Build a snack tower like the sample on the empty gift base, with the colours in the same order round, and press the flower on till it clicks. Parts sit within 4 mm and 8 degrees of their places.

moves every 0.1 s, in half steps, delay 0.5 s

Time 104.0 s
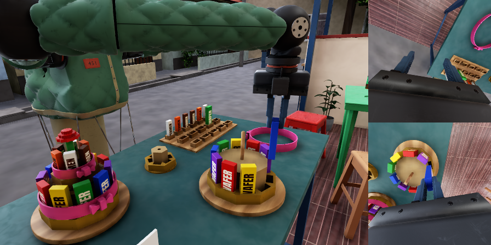C520 R553555376500600500593500464015e426493357 L599535535500600500452500413074e537497644

hold
R496500500
hold
hold
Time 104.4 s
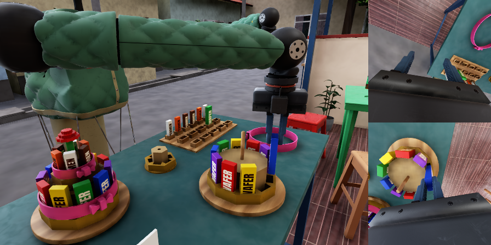C520 R552564376500600500594500465015e426498357 L599535535500600500452500413074e537497644

hold
hold
hold
R496498500
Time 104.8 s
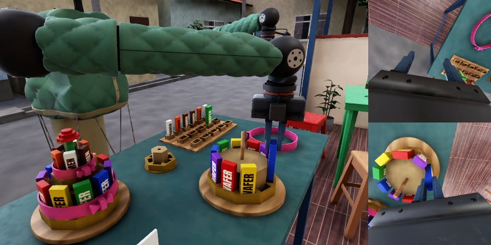C520 R552566376500600500594500465015e426498356 L599535535500600500452500413074e537497644

R496502502
R494506501
R496508500
R496506500
R498508500
R498508500e517506512
R496508500
R496506500
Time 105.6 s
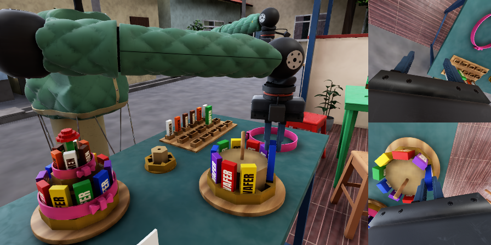C520 R552568377500600500594500465015e426499356 L599535535500600500452500413074e537497644

R496506498
R496508498
R498508500
R498508500
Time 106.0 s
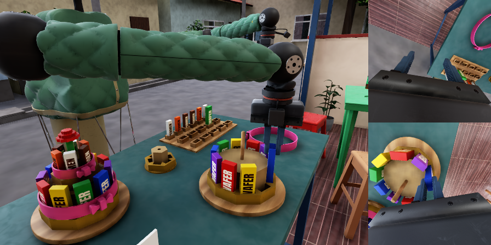C520 R552570377500600500594500465015e426499357 L599535535500600500452500413074e537498644

R496506500
R496506500
R496508500
R496506500
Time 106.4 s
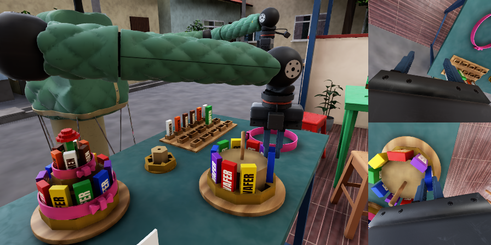C520 R552572377501600500594500465015e426500357 L599535535500600500452500413074e537498644

hold
hold
hold
R498498500500500500511
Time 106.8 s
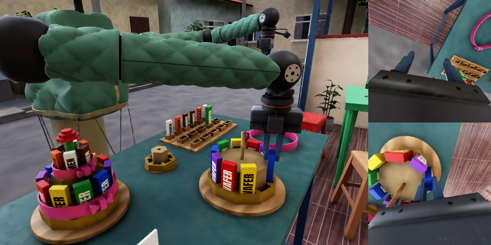C520 R552574377500600500594500465015e426501357 L599535535500600500452500413074e537498644

hold
hold
hold
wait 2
R496488500
